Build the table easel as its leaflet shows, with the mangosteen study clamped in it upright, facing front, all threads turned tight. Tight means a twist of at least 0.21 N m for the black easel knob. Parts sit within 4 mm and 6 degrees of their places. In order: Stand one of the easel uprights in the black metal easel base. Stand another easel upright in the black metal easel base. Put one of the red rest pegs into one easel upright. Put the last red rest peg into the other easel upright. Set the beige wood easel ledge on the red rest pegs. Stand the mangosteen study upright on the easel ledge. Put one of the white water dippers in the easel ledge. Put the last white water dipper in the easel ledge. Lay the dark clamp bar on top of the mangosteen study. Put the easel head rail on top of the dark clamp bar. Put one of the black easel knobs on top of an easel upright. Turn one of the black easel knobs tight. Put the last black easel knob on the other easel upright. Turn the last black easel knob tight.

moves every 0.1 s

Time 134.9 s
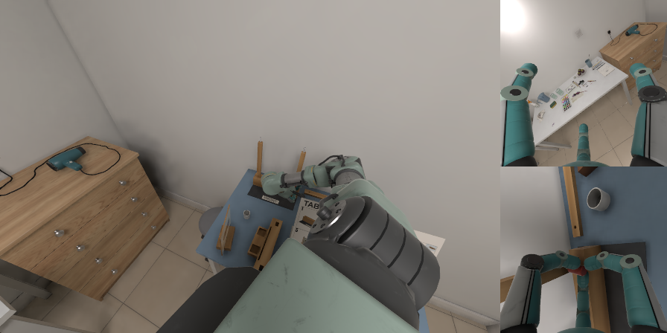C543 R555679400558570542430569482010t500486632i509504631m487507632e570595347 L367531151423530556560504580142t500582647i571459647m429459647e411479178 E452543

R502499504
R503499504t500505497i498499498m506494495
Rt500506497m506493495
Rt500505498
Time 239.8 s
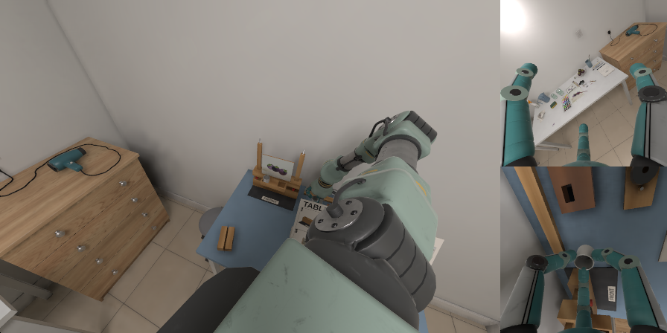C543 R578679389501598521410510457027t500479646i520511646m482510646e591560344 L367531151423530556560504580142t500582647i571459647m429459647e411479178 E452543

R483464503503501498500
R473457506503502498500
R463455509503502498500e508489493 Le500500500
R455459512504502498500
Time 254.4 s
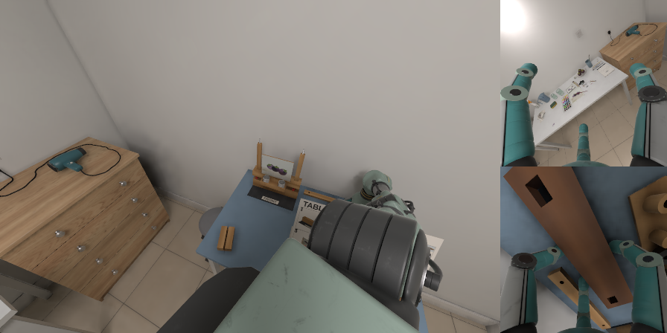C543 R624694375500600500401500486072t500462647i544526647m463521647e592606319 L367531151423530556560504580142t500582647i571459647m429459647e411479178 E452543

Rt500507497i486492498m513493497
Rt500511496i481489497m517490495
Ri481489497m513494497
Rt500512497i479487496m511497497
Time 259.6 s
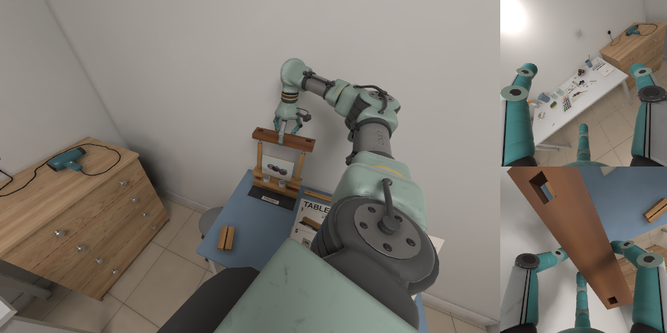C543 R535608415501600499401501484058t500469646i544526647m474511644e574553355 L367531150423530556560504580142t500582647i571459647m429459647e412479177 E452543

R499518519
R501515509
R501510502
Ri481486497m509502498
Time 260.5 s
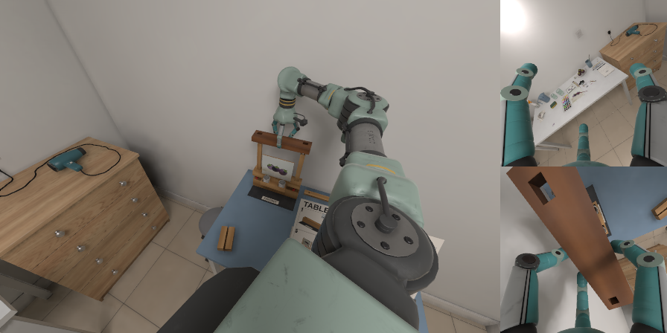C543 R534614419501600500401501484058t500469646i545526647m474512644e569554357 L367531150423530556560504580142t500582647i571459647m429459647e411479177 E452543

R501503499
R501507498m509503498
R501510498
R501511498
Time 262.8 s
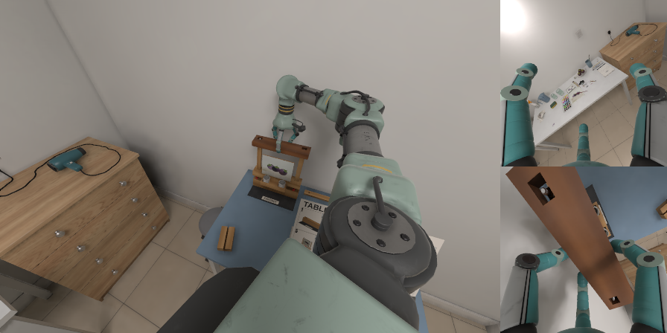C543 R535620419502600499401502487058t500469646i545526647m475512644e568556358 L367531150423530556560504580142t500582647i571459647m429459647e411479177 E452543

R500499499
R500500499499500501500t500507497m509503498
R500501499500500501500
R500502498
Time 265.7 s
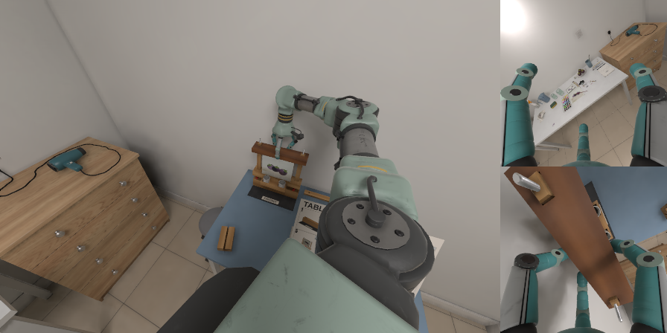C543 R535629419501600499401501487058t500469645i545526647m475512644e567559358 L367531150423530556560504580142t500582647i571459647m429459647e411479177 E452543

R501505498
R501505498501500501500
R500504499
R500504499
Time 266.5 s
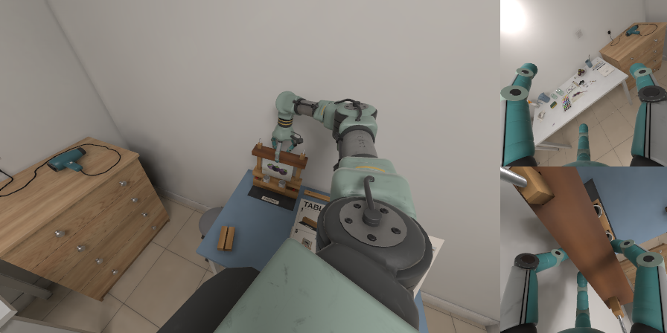C543 R535634419500600499401500487058t500469645i545526647m475512644e567561358 L367531150423530556560504580142t500582647i571459647m429459647e411479177 E452543

hold
hold
Rt500506498i483487497m507500498
R500499499t500503499i492494499m504501499
Rt500499500i501500500m500501500
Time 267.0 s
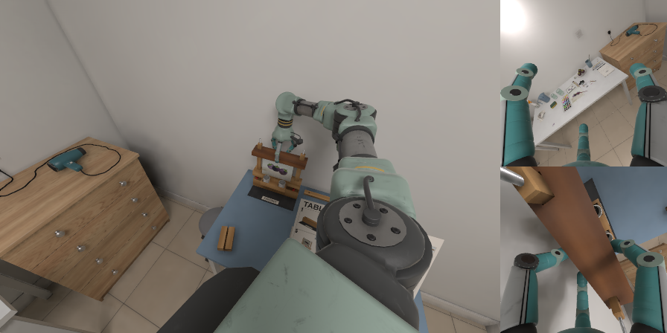C543 R535635419500600499401500487058t500469645i546526647m475512644e567561358 L367531150423530556560504580142t500582647i571459647m429459647e411479177 E452543

Rt500498500i501501500m498501500
Rt500497500i502501500m497502500
Rt500496500i503502500m496503500
Rt500484501i508505500m485510501
Rt500477501i509506500m483512502
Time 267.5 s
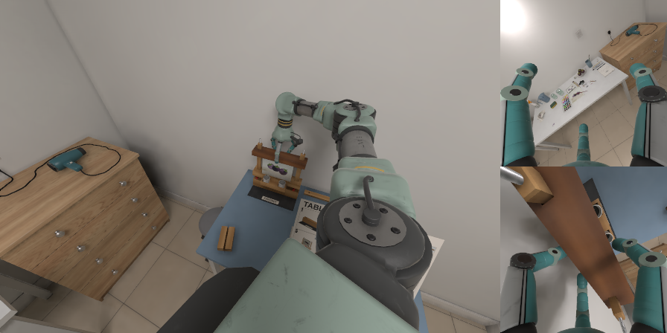C543 R535635419500600499401500487070t500462645i550528647m469515645e567561358 L367531150423530556560504580142t500582647i571459647m429459647e411479177 E452543

Rt500482501i505504500m485511502
Rt500493500i500501500
Ri496498499
R501496498i495497500
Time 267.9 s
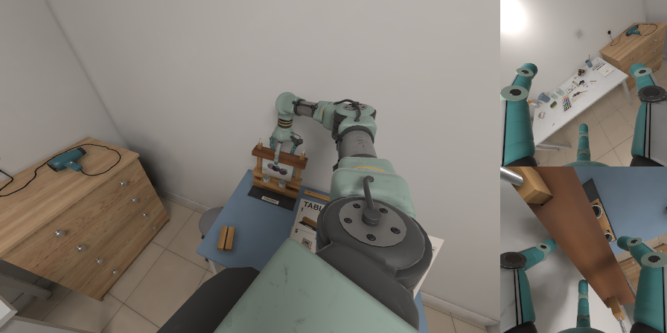C543 R535635419500600499401500487096t500446646i554532647m455525646e567561358 L367531150423530556560504580142t500582647i571459647m429459647e411479177 E452543

R501492498i494496500m499501500
R501483499i494496500
R500473499i495497500
R500469499
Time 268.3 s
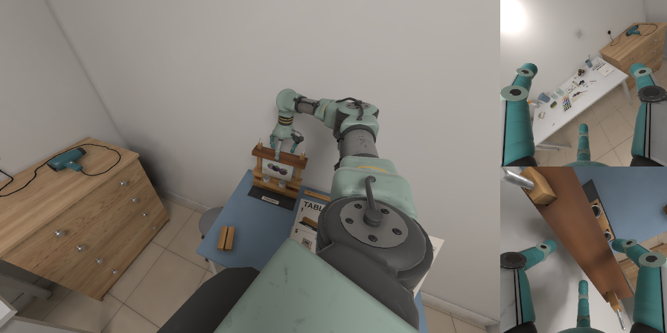C543 R535631419500600499401500487091t500446646i547527646m454526647e568560358 L367531150423530556560504580142t500582647i571459647m429459647e411479177 E452543

R500470498
R500479498
R500488499
R501495499
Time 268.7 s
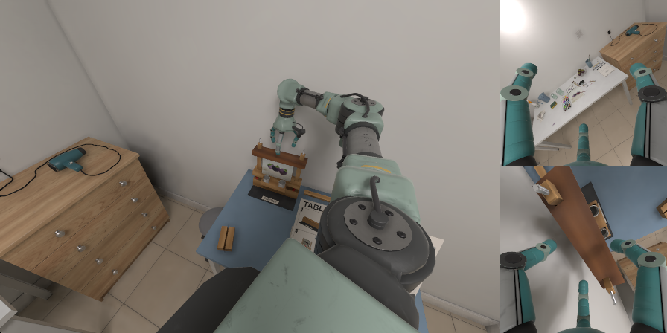C543 R535623419500600500401500487091t500446646i546527647m454526646e569558358 L367531150423530556560504580142t500582647i571459647m429459647e411479177 E452543

hold
hold
hold
R499493497501500500500
R497486496503500501500
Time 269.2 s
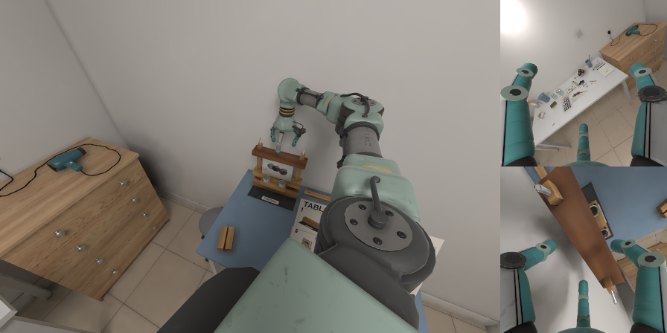C543 R535622419500600499401500487091t500446646i546527647m454526646e569557358 L367531150423530556560504580142t500582647i571459647m429459647e411479177 E452543

R493474493505500503500
R490464489507500504500
R484456484510500505500
R479452480512500506500
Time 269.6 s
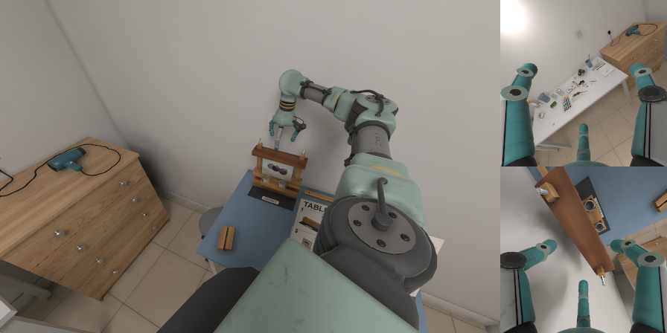C543 R531612417496600507401497487091t500446646i546527647m454526646e575555355 L367531150423530556560504580142t500582647i571459647m429459647e411479177 E452543

R472454476513500507500
R468458474513500508500
R464465471513500508500
R463471470513500508500
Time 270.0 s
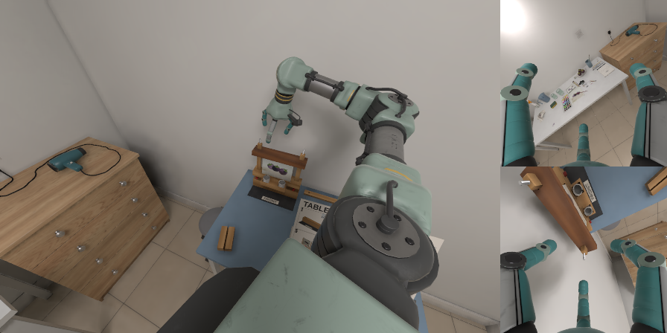C543 R521598409488597523401491486091t500446646i546527647m454526646e582553351 L367531151423530556560504580142t500582647i571459647m429459647e411479178 E452543

R460477468513500508500
R460481467514500508500
R459485466515500508500
R460489467516500509500
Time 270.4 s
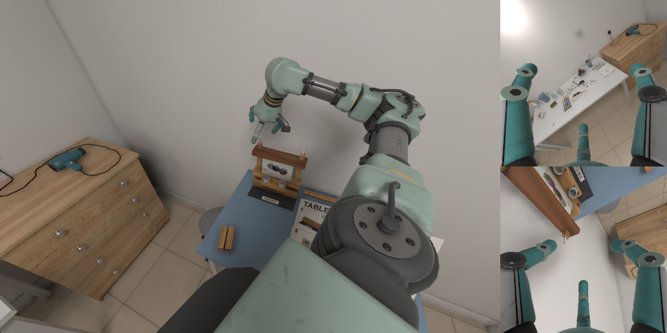C543 R507591399479590539402484485091t500446646i546527647m454526646e583552350 L367531151423530556560504580142t500582647i571459647m429459647e411479178 E452543

R464493470515499509500
R470496475514499508500
R479497482511499507500
R487498488508500505500
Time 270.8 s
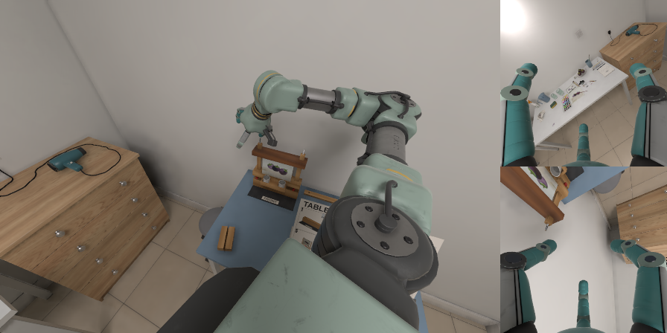C543 R496589391471580553404478481091t500446646i546527647m454526646e582553351 L367531151423530556560504580142t500582647i571459647m429459647e411479178 E452543

hold
hold
hold
R501499499
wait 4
R501499500
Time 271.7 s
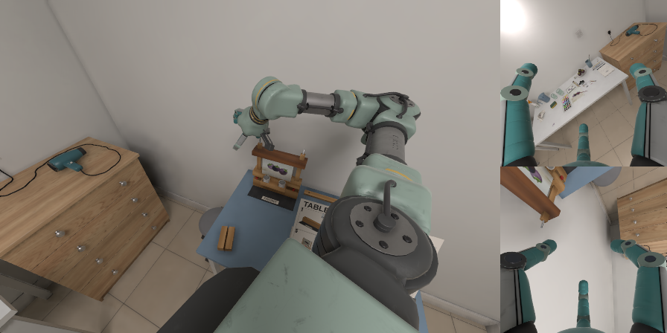C543 R494589389469577556405476480091t500446646i546527647m454526646e582553351 L367531151423530556560504580142t500582647i571459647m429459647e411479178 E452543

hold
hold
R501499499
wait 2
B501501496
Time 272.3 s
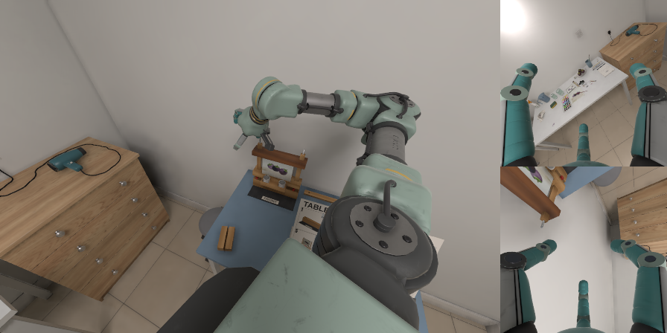C543 R494589389469577556405476480091t500446646i546527647m454526646e582553351 L367531151423530556560504580142t500582647i571459647m429459647e411479178 E452543

B505503485
B511507468
B517510453
B522512441
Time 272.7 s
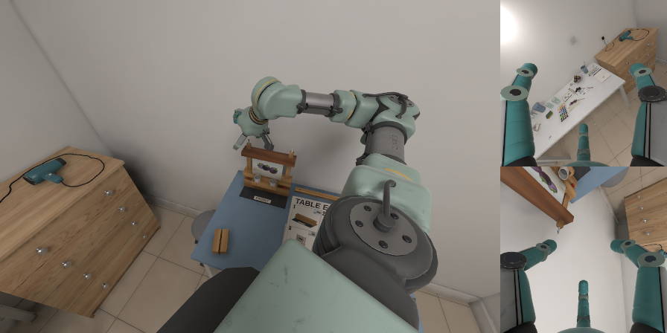C543 R494589390469577556405476480091t500446646i546527647m454526646e579553353 L367531151423530556560504580142t500582647i571459647m429459647e412479176 E452543

B525513433
B526514429
B525514430
B522513436
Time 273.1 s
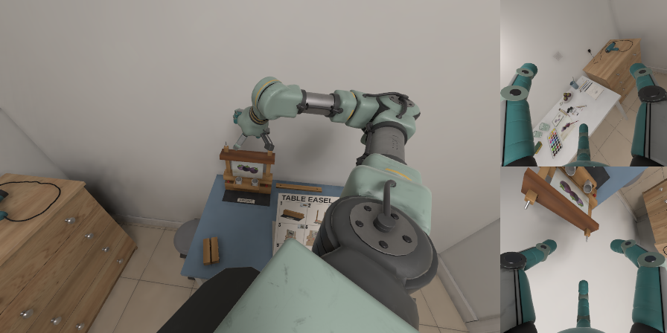C543 R494590389469577556405476480091t500446646i546527647m454526646e581553353 L367531151423531556560504580142t500582647i571459647m429459647e415479175 E452543

B518511446
B514508460
B508505477
hold
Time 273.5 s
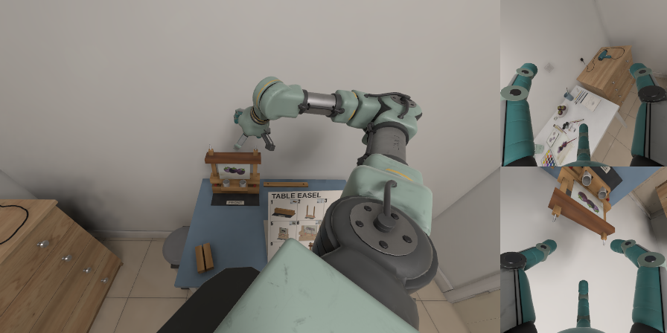C543 R495589389469577556405476480091t500446646i546527647m454526646e583553351 L367531150423530556560504580142t500582647i571459647m429459647e413479177 E452543

hold
hold
hold
hold
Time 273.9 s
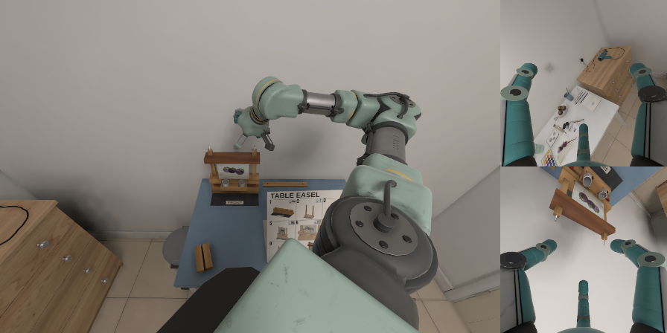C543 R494589389469577556405476480091t500446646i546527647m454526646e582553351 L367531150423530556560504580142t500582647i571459647m429459647e411479178 E452543

hold
hold
hold
hold
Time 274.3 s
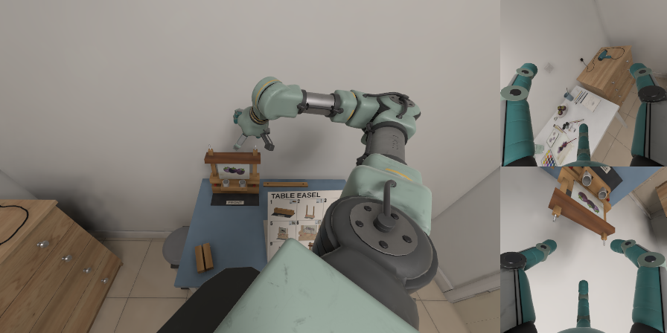C543 R494590389469577556405476480091t500446646i546527647m454526646e582553351 L367531151423530556560504580142t500582647i571459647m429459647e412479178 E452543

hold
hold
hold
hold
R500502499e499503501 L500503499e499504501
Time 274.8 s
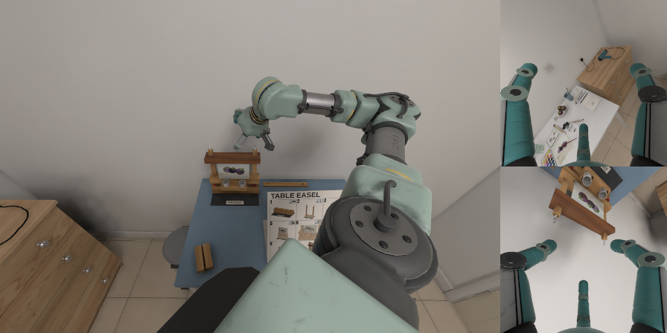C543 R494589389469577556405476480091t500446646i546527647m454526646e582553351 L367531151423530556560504580142t500582647i571459647m429459647e411479178 E452543

R501508499e499510501 L501509499e499510501
R501517498e499518501 L501518498e499518501
R501525498e499525500 L501525498e498525500
R501530499e499528500 L501530499e497529500
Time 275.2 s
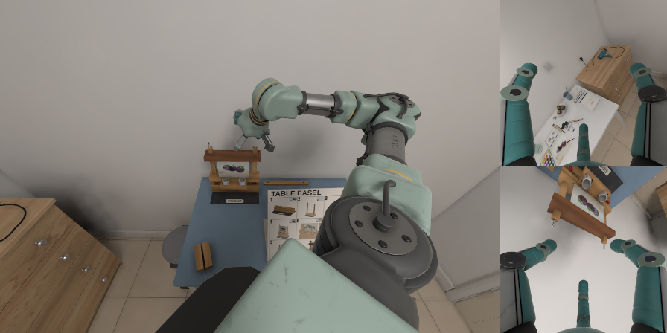C543 R494590389469577556405476480091t500446646i546527647m454526646e582553351 L367532150423530556560504580142t500582647i571459647m429459647e411479177 E452543

R501529499e499528500 L501529499e498529501
R501528500e499528500 L501528499e499528501
R501525499e499527501 L501525499e500527501
R501524499e499526501 L501524499e500526502
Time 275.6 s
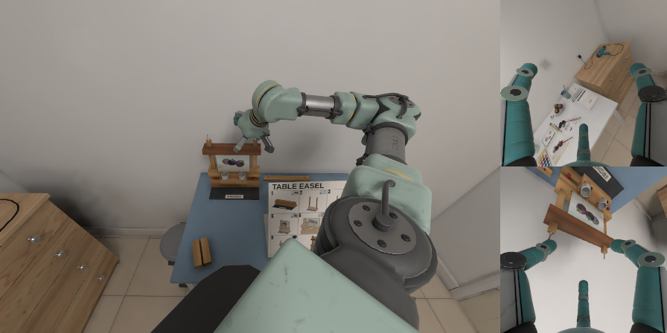C543 R494591389469577556405476480091t500446646i546527647m454526646e582553351 L367533150423530556560504580142t500582647i571459647m429459647e410480177 E452543

R501523499e499526501 L501524499e500526502
R500524499e499526501 L501525499e500526502
R500525499e499527501 L501525499e500527501
R500523499e498527501 L501523499e501526502
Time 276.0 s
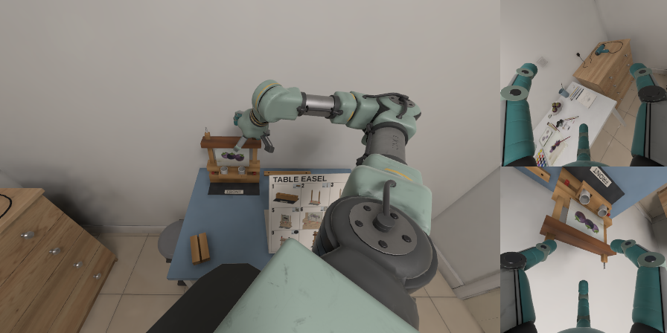C543 R494591389469577556405476480091t500446646i546527647m454526646e582553351 L367533151423530556560504580142t500582647i571459647m429459647e410480177 E452543

R501518499e498525501 L501518499e503523503
L501510499e503515503
hold
hold
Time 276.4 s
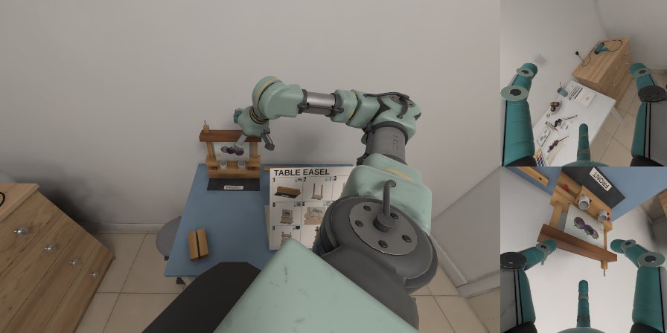C543 R494589389469577556405476480091t500446646i546527647m454526646e582553351 L367530151423530556560504580142t500582647i571459647m429459647e412479178 E452543

L500500498
R500500499
hold
hold
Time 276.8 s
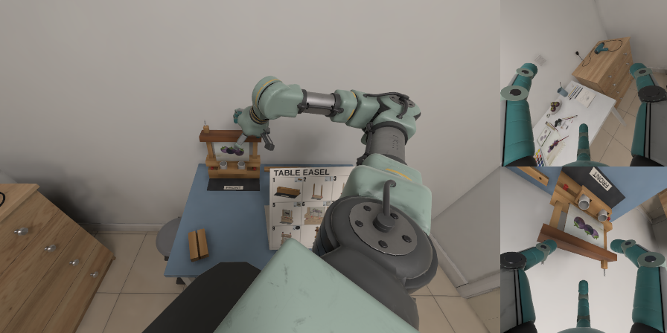C543 R494589389469577556405476480091t500446646i546527647m454526646e582553351 L367531151423530556560504580142t500582647i571459647m429459647e411479178 E452543

R502493500499501499500t500508500i493496500m507496500
R505485500497502497500t500512500i490494500m511494500
R509472500494503494500t500512500i490494500
R512462498490504491500t500511500i490494500m511494500
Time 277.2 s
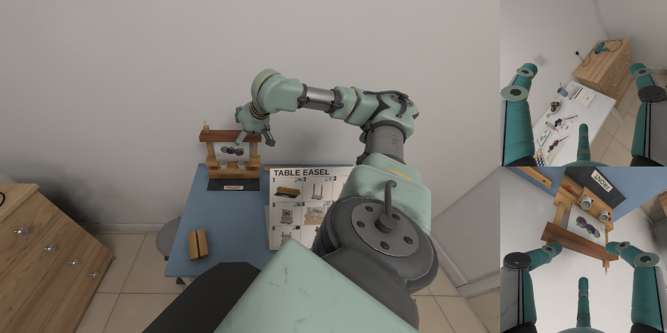C543 R496585390472580554404478483071t500457646i538522647m462521647e580552352 L367531150423530556560504580142t500582647i571459647m429459647e411479178 E452543

R517458495487503490500t500502500i497498500m503499500
R521460491485502491500t500506499i492496498m508495498
R528473488484499494500t500504500i496498500m503498500
R534487487484496497500t500504500i494497499m506497499
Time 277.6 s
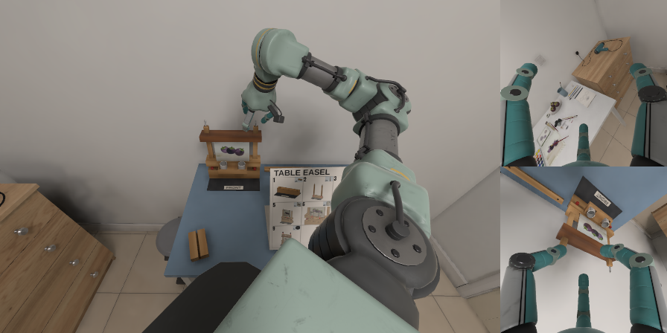C543 R503573387482590541402486488055t500464646i531518646m470517646e577548354 L367531150423530556560504580142t500582647i571459647m429459647e412479178 E452543

R541506490487493501500t500501501i499499501m500500501
R545521494490492503500t500503500i496498500m504498500
R547533500494491505500t500508498i491495497m509495497
R546538505497491506500t500501500i501500500m499500500
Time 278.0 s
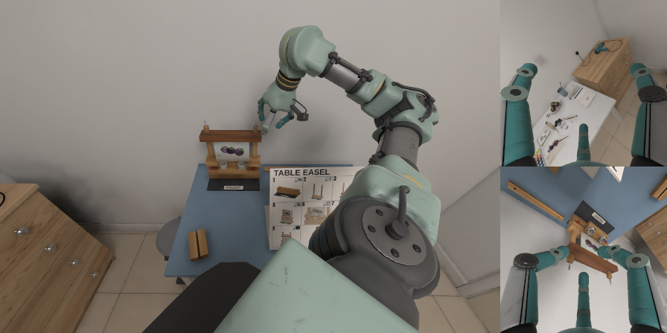C543 R516578385477594526403482481046t500468646i527515646m474515646e590551346 L367531150423530556560504580142t500582647i571459647m429459647e411479178 E452543

R544541509500491506500t500498501i503502501e543513460 Le499500502
R543543512502492505500e535514462
R542545515504492504500m497502501
R541547517505492503500t500499500
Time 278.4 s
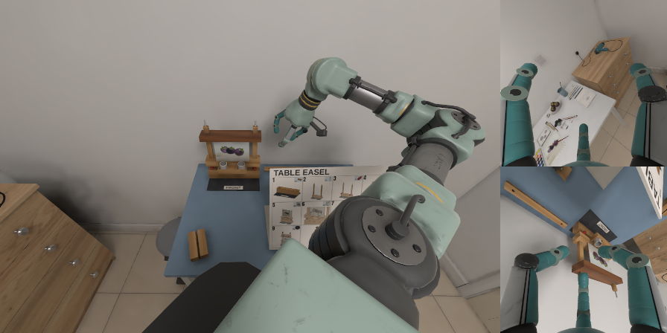C543 R531593389469592524407476472052t500466647i529517647m471517646e603555333 L367531151423530556560504580142t500582647i571459647m429459647e411479178 E452543

R540548520505492502500
R538548521505493502500e512513482
R536548523505493500500e506514490
R534549524505494499500
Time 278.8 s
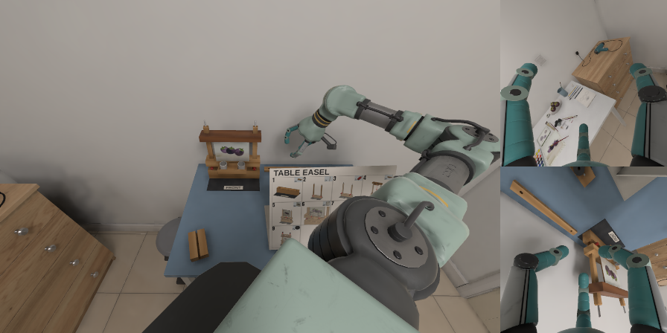C543 R544610397464590526411475463052t500466647i529517647m470517646e608560326 L367531151423530556560504580142t500582647i571459647m429459647e411479178 E452543

R531550526505494498500
R528550528504495497500
R523550531503495494500
R518550533502495492500
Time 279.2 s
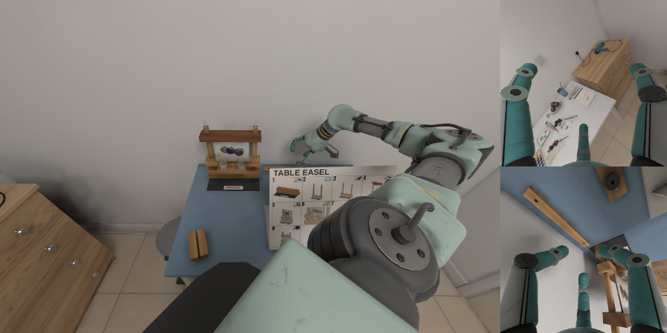C543 R553628406465590527413480456052t500466647i529517647m470517646e605561329 L367531151423530556560504580142t500582647i571459647m429459647e411479178 E452543

R511549535499495489500
R505546536497496487500
R496539535495497484500
R488531532493498482500e429498552
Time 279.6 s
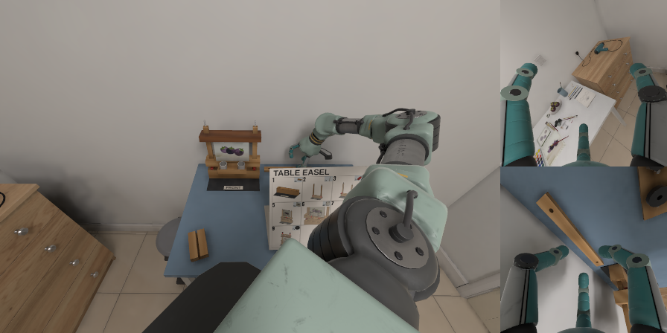C543 R556645419477595523413491451053t500466647i529517647m470517646e590558345 L367531151423530556560504580142t500582647i571459647m429459647e411479178 E452543

R481522528491498482500e427508545
R478516522491499484500e431517537
R481511515493500487500e444517525
R486506509495500491500
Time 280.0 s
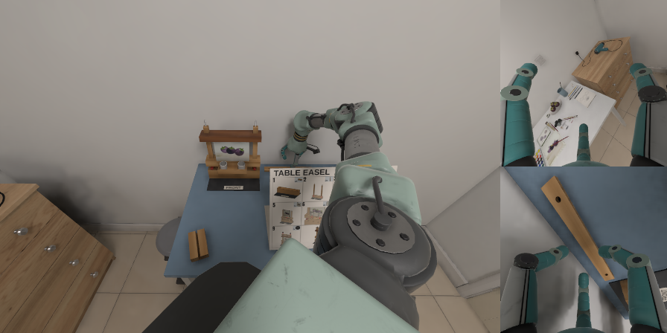C543 R551652427495599513413502450053t500466647i529517647m470517646e567561358 L367531150423530556560504580142t500582647i571459647m429459647e411479177 E452543

R492502504
R497499501499500498500
hold
hold
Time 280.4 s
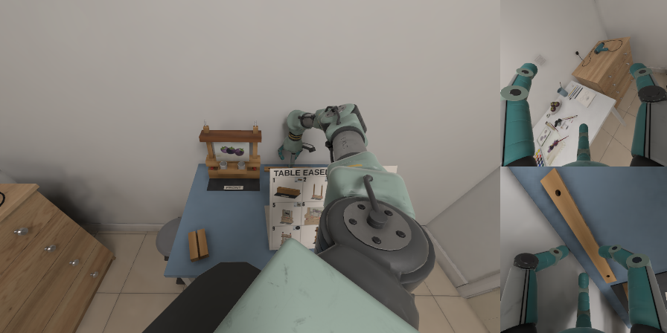C543 R549653428500599510413505450053t500466647i529517647m470517646e562563360 L367531150423530556560504580142t500582647i571459647m429459647e411479177 E452543

hold
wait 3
R499498498
hold
hold
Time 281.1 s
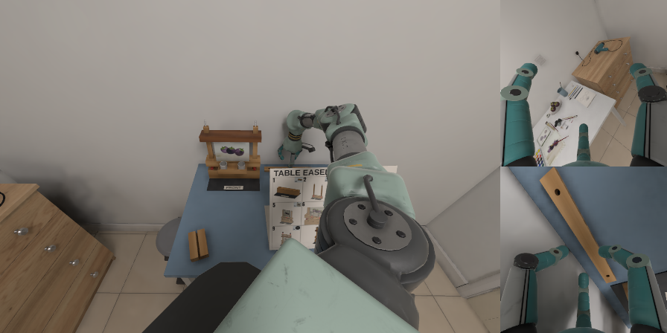C543 R548653428500599510413505450053t500466647i529517647m470517646e562563360 L367531150423530556560504580142t500582647i571459647m429459647e411479177 E452543

hold
R500503498
R501509498
R501517498500500499500
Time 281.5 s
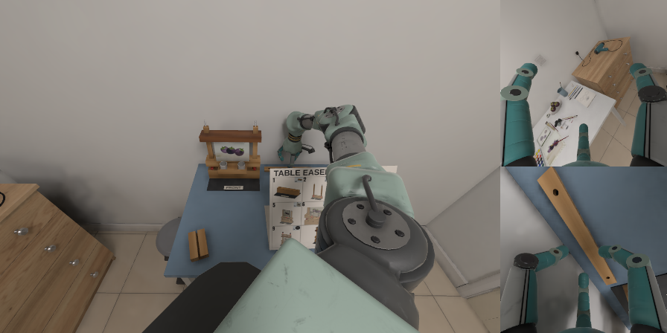C543 R548655428500599510413505450053t500466647i529517647m470517646e561564360 L367531150423530556560504580142t500582647i571459647m429459647e411479177 E452543

R502521498
R502521498
R501518498
R501512499
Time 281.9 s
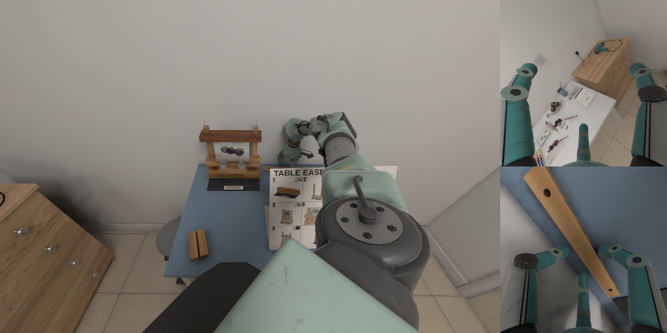C543 R549662428501599510414506450053t500466647i529517647m470517646e558569360 L367531150423530556560504580142t500582647i571459647m429459647e411479177 E452543

R500508499
hold
hold
hold
Rt500505500i496497500m504498500
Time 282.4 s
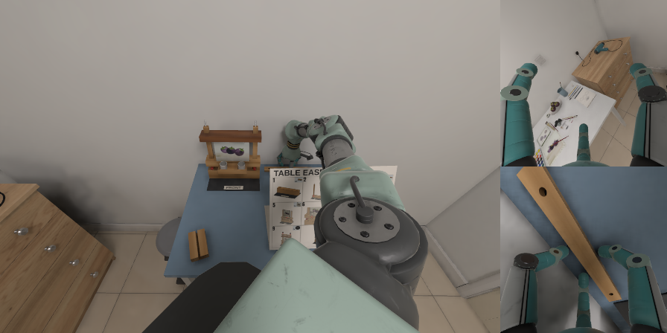C543 R549664428501599510414506450052t500466647i529517647m470517646e556572360 L367531150423530556560504580142t500582647i571459647m429459647e411479177 E452543

hold
Rt500505500i496497500m504498500
Rt500505500i496497500m504498500
Rt500505500i496498500m504498500
